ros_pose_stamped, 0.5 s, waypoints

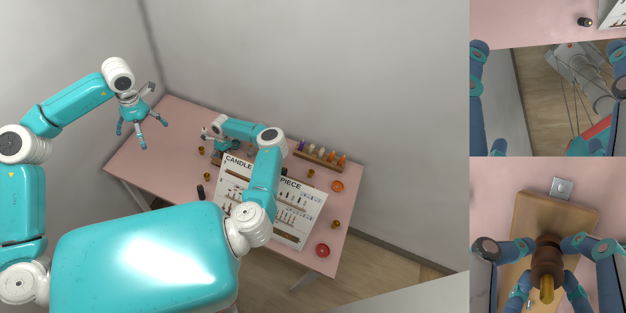R 534 -298 69, 0 0 -100, 35 -94 0, 35, tips 0 -24 123, 25 0 123, 0 24 123, -24 0 124. L 419 -23 484, 0 0 -100, 0 -100 0, 126, tips 0 73 123, 73 0 123, 0 -73 123, -73 0 123. Base. Camera -189 -175 1177, 53 -13 -84, -24 -97 0
right_pose: {position: {x: 0.5337, y: -0.2980, z: 0.0686}, orientation: {x: -0.984, y: -0.177, z: 0.002, w: 0.000}}
right_gripper: {position: 0.0354}
right_thumb: {thumb_x: 0.0000, thumb_y: -0.0244, thumb_z: 0.1227}
right_index: {index_x: 0.0247, index_y: 0.0000, index_z: 0.1227}
right_middle: {middle_x: 0.0000, middle_y: 0.0245, middle_z: 0.1231}
right_ring: {ring_x: -0.0244, ring_y: 0.0000, ring_z: 0.1237}
left_pose: {position: {x: 0.4193, y: -0.0230, z: 0.4842}, orientation: {x: -1.000, y: 0.000, z: 0.001, w: 0.000}}
left_gripper: {position: 0.1261}
left_thumb: {thumb_x: 0.0000, thumb_y: 0.0727, thumb_z: 0.1231}
left_index: {index_x: 0.0728, index_y: 0.0000, index_z: 0.1231}
left_middle: {middle_x: 0.0000, middle_y: -0.0728, middle_z: 0.1231}
left_ring: {ring_x: -0.0728, ring_y: 0.0000, ring_z: 0.1231}
base: {forward: 0.0000, left: 0.0000, turn_left: 0.000}

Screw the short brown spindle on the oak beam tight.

right_pose: {position: {x: 0.5332, y: -0.2976, z: 0.0687}, orientation: {x: -0.754, y: -0.657, z: 0.000, w: 0.004}}
right_gripper: {position: 0.0371}
right_thumb: {thumb_x: 0.0000, thumb_y: -0.0249, thumb_z: 0.1227}
right_index: {index_x: 0.0257, index_y: 0.0000, index_z: 0.1227}
right_middle: {middle_x: 0.0000, middle_y: 0.0255, middle_z: 0.1231}
right_ring: {ring_x: -0.0258, ring_y: 0.0000, ring_z: 0.1236}
left_pose: {position: {x: 0.4189, y: -0.0233, z: 0.4846}, orientation: {x: -1.000, y: 0.000, z: 0.000, w: 0.000}}
base: {forward: -0.0003, left: 0.0000, turn_left: 0.000}
